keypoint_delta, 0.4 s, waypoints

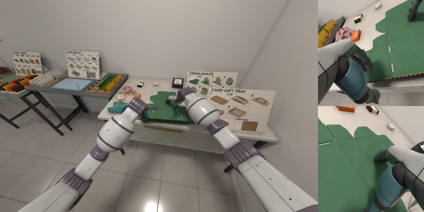R 115 639 684, 0 100 -1, -38 1 92, 119, tips 14 -18 149, 33 155 141, 8 161 147. L -114 597 541, 2 100 2, 23 1 -97, 60, tips 20 -19 153, 30 -99 155, 6 -100 154. Base. Head 4 42. Camera 1432, 0 67 75, 100 0 0

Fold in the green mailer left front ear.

R504524496498501502495499501t501501501i500500500m503496503 L491500502501500493494501501t501502500i500500500m500500500 B500500500
